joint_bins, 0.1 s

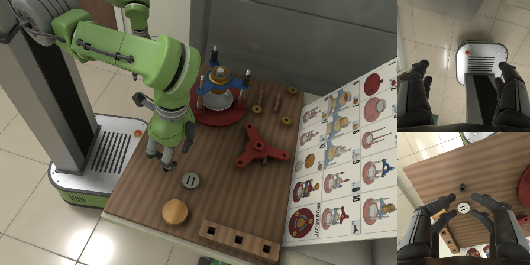R joints 30 -22 70 56 132 133 37, 418 -389 963, -1 1 -100, 43 90 1, 27, tips 18 -22 146, 18 22 147, -18 22 146, -18 -21 146. L joints -16 -30 2 94 158 78 -96, 208 160 696, 0 0 -100, 0 -100 0, 126, tips 18 74 147, 18 -74 147, -18 -74 147, -18 74 147. Torso joints 828. Base. Camera 483 -732 1526, -2 58 -81, 99 11 6

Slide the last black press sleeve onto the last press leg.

128 129 124 129 131 124 130 54 128 128 128 128 128 128 128 128 128 128 128 128 128 128 128 128 128 128 128 255 128 128 128 128 128 128 128 128 128 128 128 128 128 128 128 128
